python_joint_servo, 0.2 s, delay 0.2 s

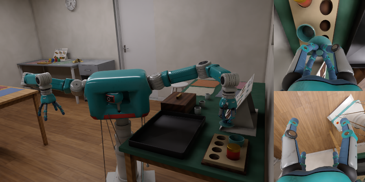R joints 48 103 -20 132 -64 96 140, 305 -375 179, 0 0 -100, 0 100 0, 126, tips 0 -73 123, 72 0 123, 0 72 123, -72 0 123. L joints 86 96 -83 76 -73 89 -76, 443 602 143, 0 -1 -100, 28 -96 1, 13, tips 0 13 122, 13 0 123, 0 -13 123, -13 0 123. Torso joints 320. Base. Camera 1430 214 635, -95 -6 -29, -4 100 -8
right.servo_j([0.843, 1.806, -0.351, 2.303, -1.122, 1.679, 2.449])
right.gripper.move(0.126)
right.move_thumb(0.000, -0.073, 0.123)
right.move_index(0.072, 0.000, 0.123)
right.move_middle(0.000, 0.072, 0.123)
right.move_ring(-0.072, 0.000, 0.123)
left.servo_j([1.510, 1.679, -1.445, 1.320, -1.282, 1.557, -1.322])
left.gripper.move(0.013)
left.move_thumb(0.000, 0.013, 0.122)
left.move_index(0.013, 0.000, 0.123)
left.move_middle(0.000, -0.013, 0.123)
left.move_ring(-0.013, 0.000, 0.123)
torso.move(0.320)
base.move(0.000, 0.000, 0.000)

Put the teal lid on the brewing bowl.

right.servo_j([0.845, 1.801, -0.353, 2.301, -1.125, 1.682, 2.451])
left.servo_j([1.504, 1.499, -1.526, 0.974, -1.256, 1.518, -1.499])
left.gripper.move(0.000)
left.move_thumb(0.000, -0.001, 0.114)
left.move_index(-0.006, -0.004, 0.112)
left.move_middle(-0.001, 0.005, 0.113)
left.move_ring(0.003, -0.004, 0.115)
base.move(0.000, 0.000, -0.001)
